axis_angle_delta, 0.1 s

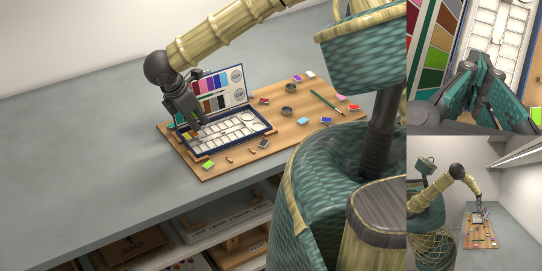R 593 186 817, 13 -42 -90, -96 -27 -1, 0. Camera -638 466 1827, 75 -18 -64, -23 -97 -1

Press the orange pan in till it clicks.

position: 0.0 -0.1 -0.9; rotation: -1.00 0.03 -0.05 0.1
